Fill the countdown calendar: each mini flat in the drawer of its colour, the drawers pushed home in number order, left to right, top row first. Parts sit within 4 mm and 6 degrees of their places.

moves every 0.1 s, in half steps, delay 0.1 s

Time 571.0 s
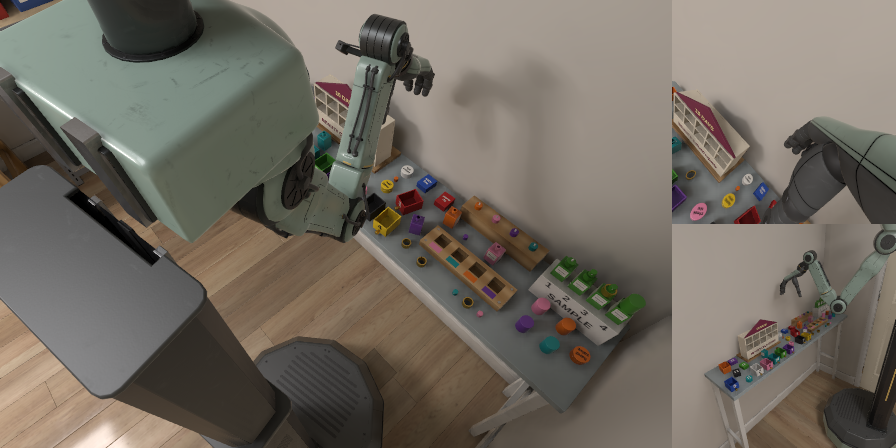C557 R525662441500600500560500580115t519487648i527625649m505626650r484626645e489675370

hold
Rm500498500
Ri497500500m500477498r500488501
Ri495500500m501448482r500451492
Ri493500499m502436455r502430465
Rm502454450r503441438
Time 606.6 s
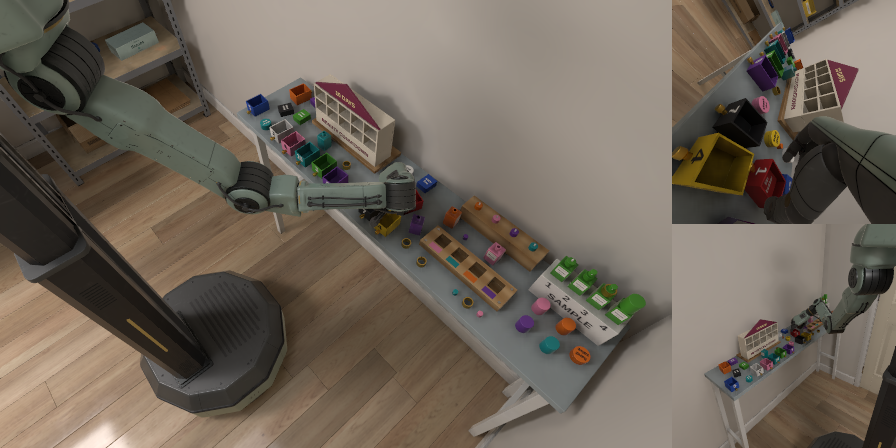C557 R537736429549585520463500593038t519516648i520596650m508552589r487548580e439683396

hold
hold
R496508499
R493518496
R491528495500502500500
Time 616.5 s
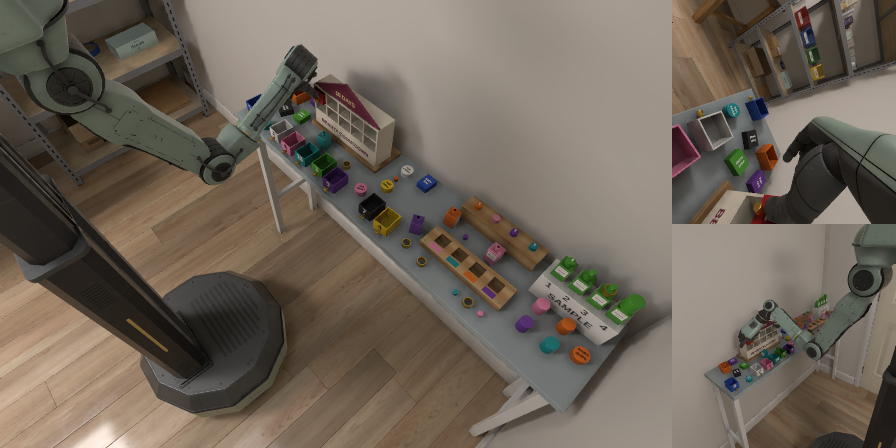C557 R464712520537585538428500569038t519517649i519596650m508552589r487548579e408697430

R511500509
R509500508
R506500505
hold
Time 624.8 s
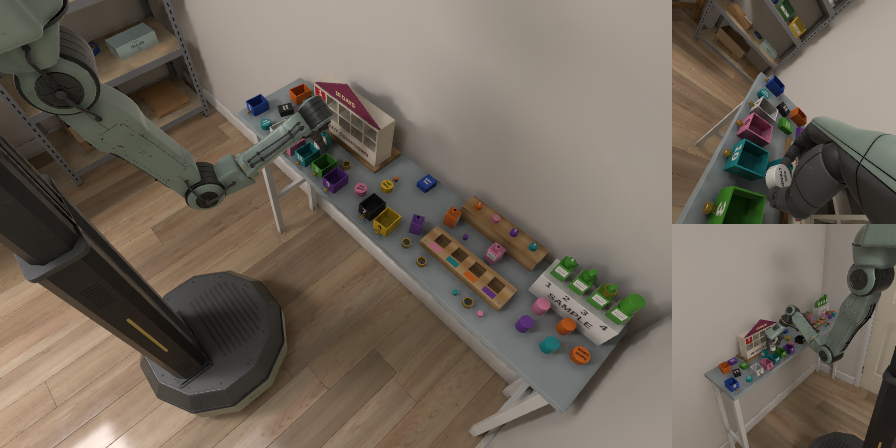C557 R473730482525596512461499592019t520530648i520582650m508554576r487551567e403702414

R419494570499484502500
R418494568499484502500
R421496564499484502500
R428498560500486500500
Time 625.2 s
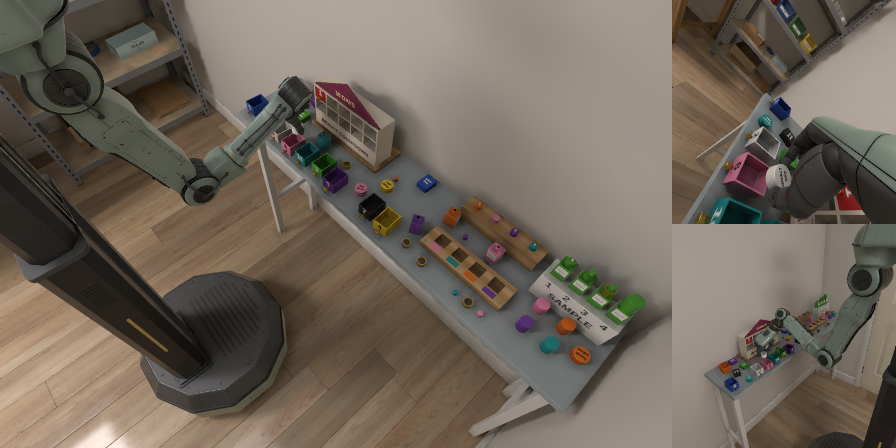C557 R455729497523596513450500586019t520530648i520582650m508554576r487551567e397703418

R441504550502488501500
R455510538500490503500
R472514524500494503500
R488514511
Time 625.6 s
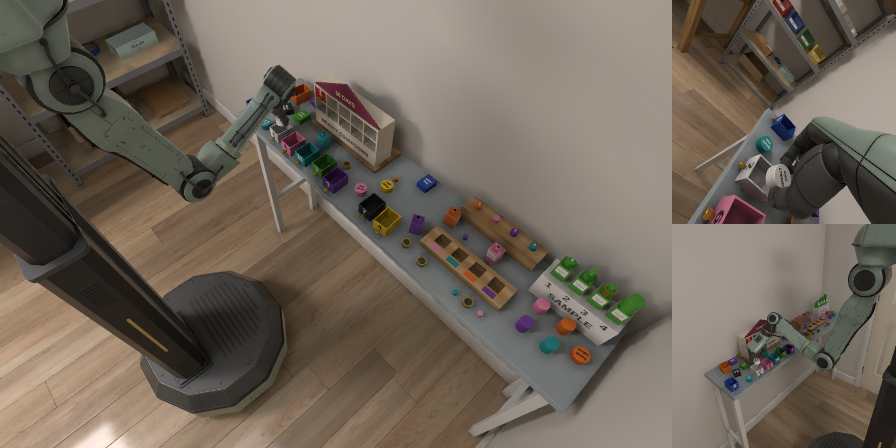C557 R443730507521597514443501582019t520530648i520582650m508554576r487551567e394703421

R495508503
hold
R500500500
hold
hold
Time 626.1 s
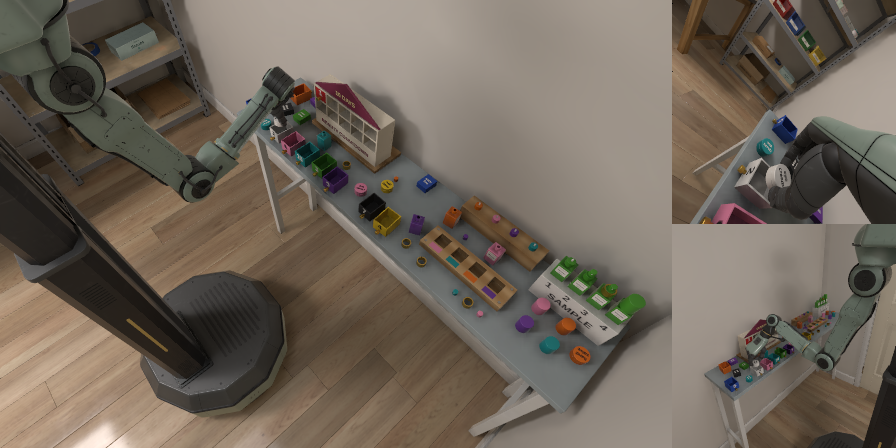C557 R441732508521597515442500582019t520530648i520582650m508554576r487551567e393704421

hold
R501506498
R501516498
R500522497
R500524497
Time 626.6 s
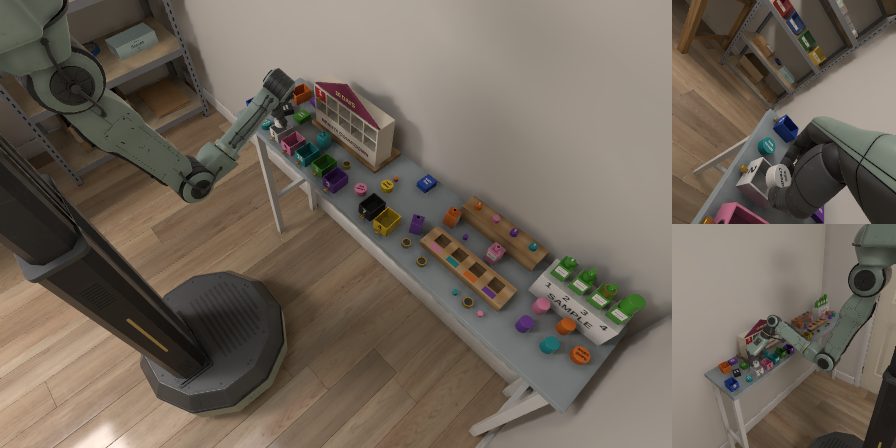C557 R442734508521597515442500582019t520530648i520582650m508554576r487551567e393704421

R501518498
R500512500
hold
hold
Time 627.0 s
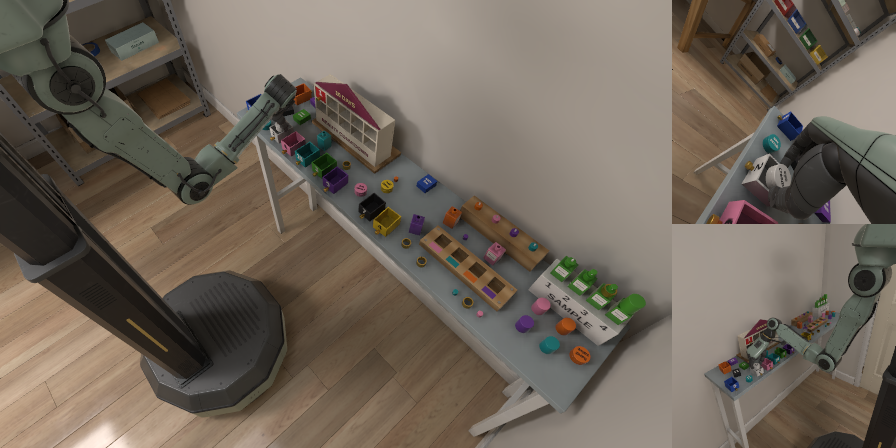C557 R442738508521597515442500582019t520530648i520582650m508554576r487551567e392704420

hold
R500502500t500504499i501495499
Rt501500500i500499500
Rt500499500i500501500
hold
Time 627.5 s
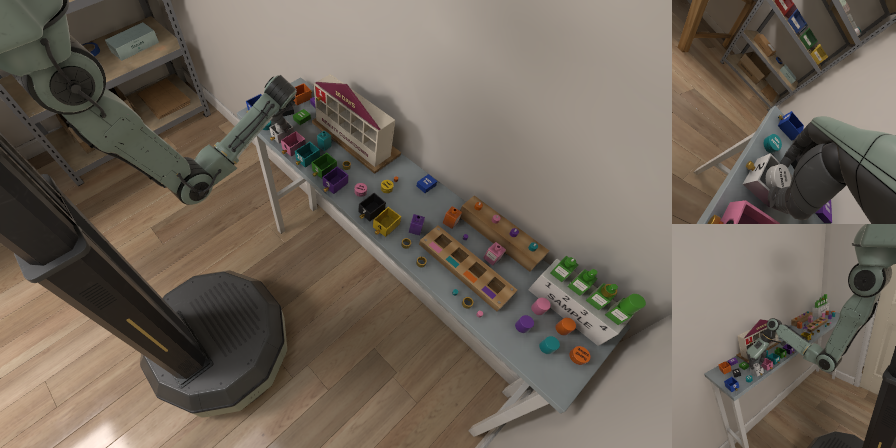C557 R442738508521597515442500582020t520529648i520583650m508554576r487551567e392704420

Rt499500500i500501500
Rt500499500i500501500
R500492500t500495500i500505500m500500501r500500501
R498484499501500498500t500490500i500510500m500499506r500498506
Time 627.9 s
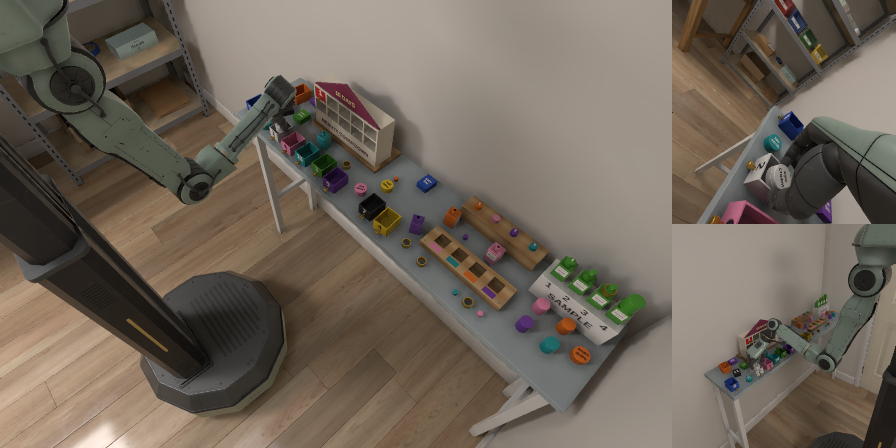C557 R442738508521597515442500582023t520528648i520585650m508554576r487551567e392704420

R495486496505500494500t500492500i500508500m500499507
R492494494509500486500m500500507r500499506
R491500492511500483500t500499500m500500507r500499506
R488502493511500483500m500499506r500499506
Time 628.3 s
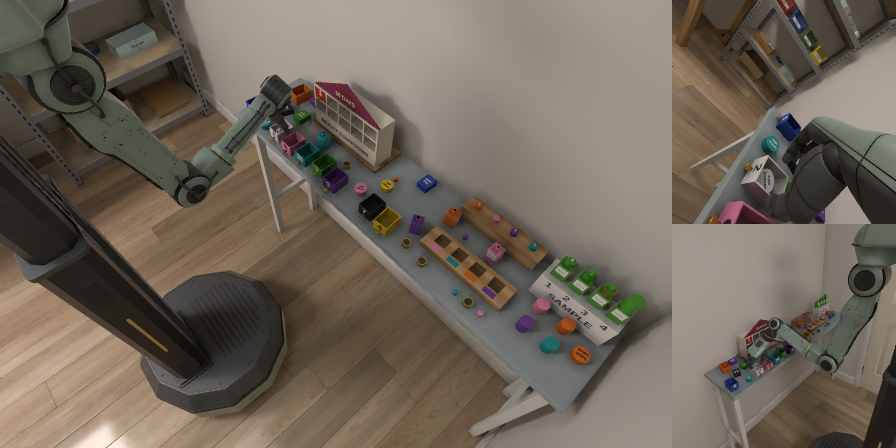C557 R441736507526595518442500582035t520519648i520593650m508553583r487549573e390705417

R489502494511500483500m500499505
R491502495511500486500r500500502
R491502495511498486500
R491500495509498486500
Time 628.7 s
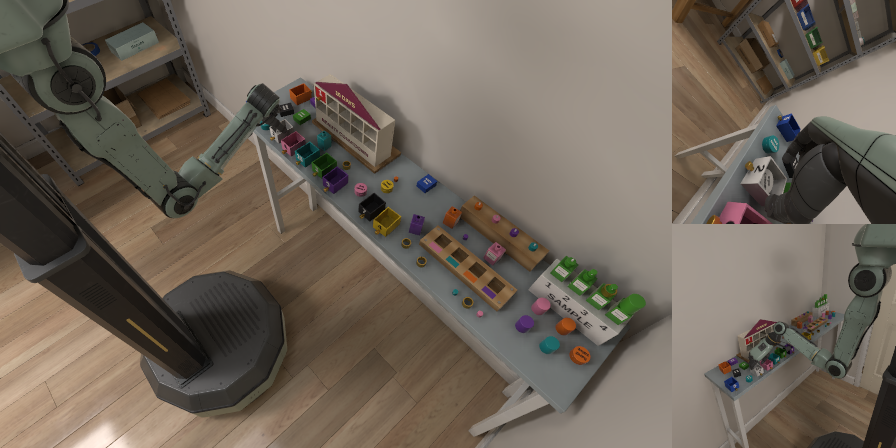C557 R439736506537589526442500582035t520519649i520593650m508552589r487548579e382707410

R493502496505500491500
R496504499504500495500
hold
hold
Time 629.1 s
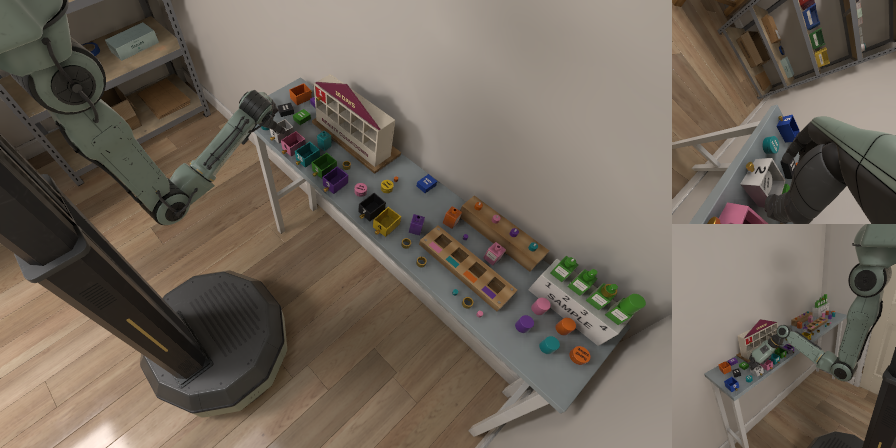C557 R438736506543585531442500581035t520519649i520593650m508552590r487549579e378708406

hold
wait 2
R497506497
R492514494
R492522494
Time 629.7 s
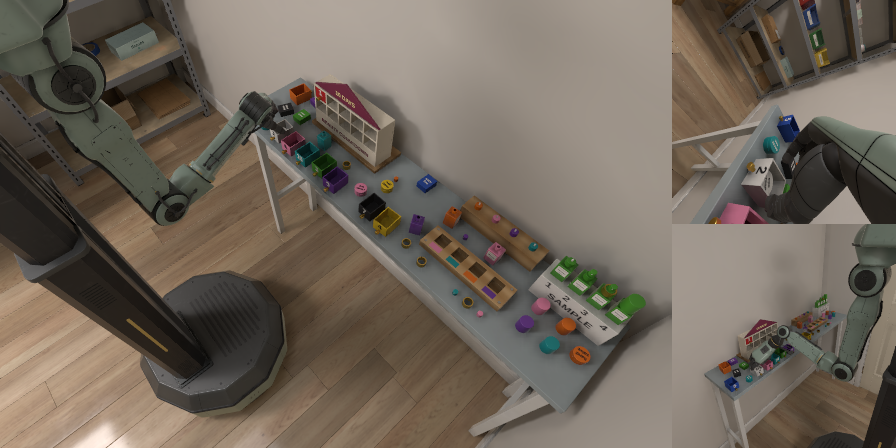C557 R438737506543585531442500581035t520519649i520593650m508552590r487549579e378708406

R493526496
R494522498
R498512499
hold
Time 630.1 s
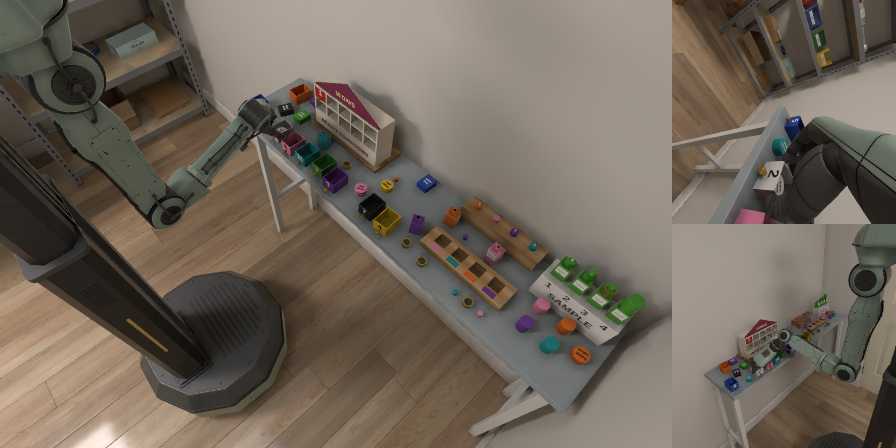C557 R436742505543585531442500581035t520519649i520593650m508552590r487549579e376708404

R500502500
hold
R500500500
Rt500501500i500499500
